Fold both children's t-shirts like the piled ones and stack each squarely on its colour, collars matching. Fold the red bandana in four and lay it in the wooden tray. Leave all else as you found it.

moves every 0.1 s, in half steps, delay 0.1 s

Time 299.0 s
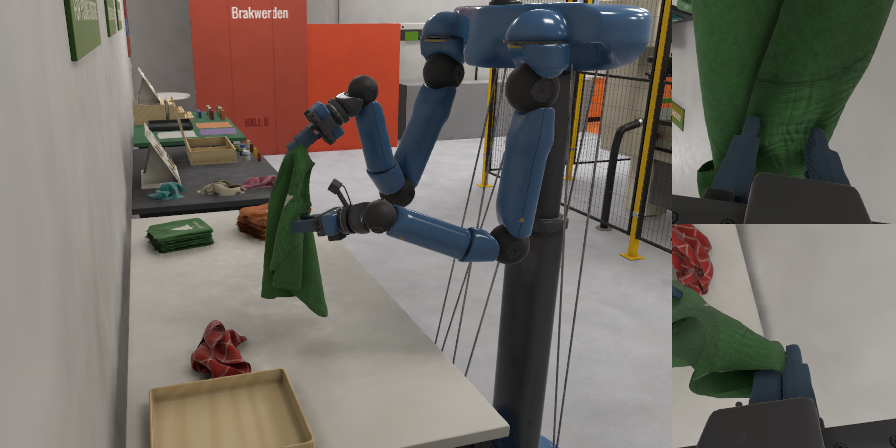C518 R469581629423560477443420483006e539617669 L473625621416524549450500414040e600631600

L518496491
L528494485
L535494480
L542500475
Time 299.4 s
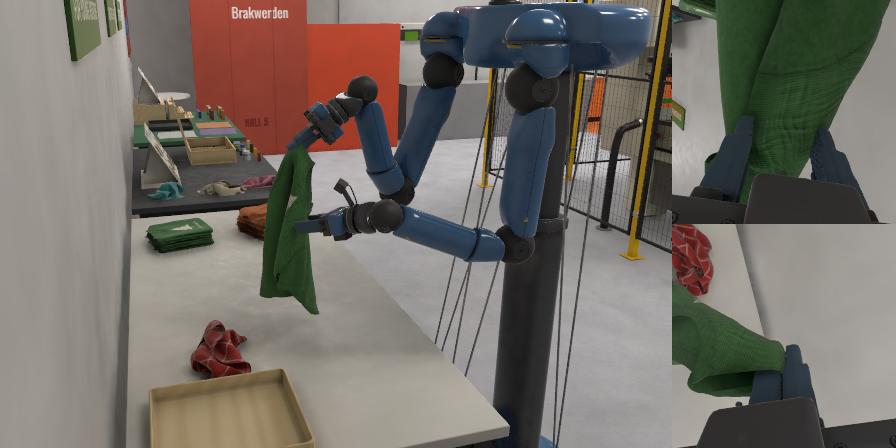C518 R469581629423560477443420483006e539617669 L478624619416524549450500414050e603631601

L546506474
L546512474
L542520475
L535528480
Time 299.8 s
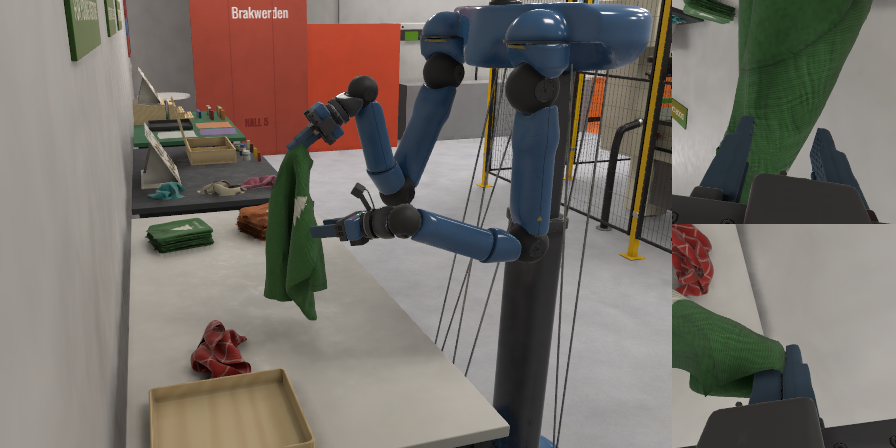C518 R469581629423560477443420482006e539617669 L488626613416524549450500414050e611631602

L525528486
L512518493
hold
L500500500
